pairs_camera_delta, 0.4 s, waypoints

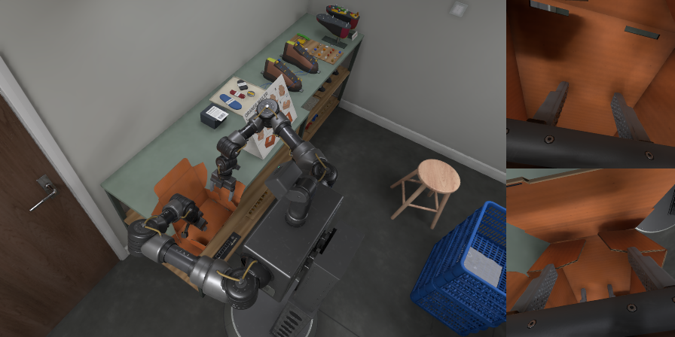R -156 123 1587, -18 74 65, 86 43 -26, 95. L -258 272 1561, 7 42 90, -83 -47 29, 58. Base. Camera 1443, 6 -60 -80

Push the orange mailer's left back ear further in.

R: position x=-3 y=+2 z=+5 rotation rx=-0.2 ry=+0.3 rz=+0.0 grip=+1 | L: position x=-1 y=-6 z=-9 grip=+13 | base forward=+0 left=+0 turn_left=+0.0
